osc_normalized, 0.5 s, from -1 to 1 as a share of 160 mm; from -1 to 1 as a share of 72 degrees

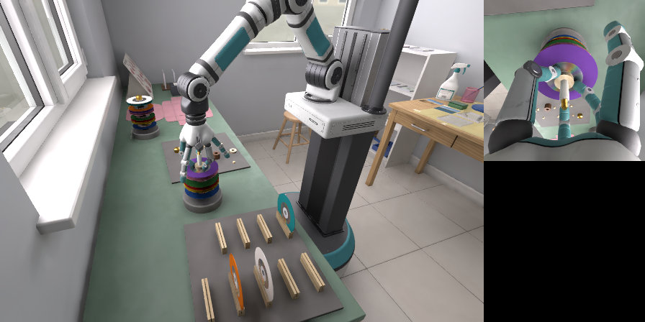R 620 183 161, 0 -1 -100, 49 -87 1, 31, tips 0 -23 146, 89 -29 145, 14 19 146, -14 19 146, -95 -31 143. Base. Camera 720 864 606, -29 -79 -54, -94 33 2

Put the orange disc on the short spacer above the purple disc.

[0.004, 0.000, 0.136, 0.000, 0.000, 0.000, 0.53, 0.000, -0.019, 0.009, 0.075, -0.024, -0.050, 0.012, 0.014, 0.002, -0.019, 0.023, 0.005, -0.057, -0.019, -0.044, 0.000, 0.000, 0.000]
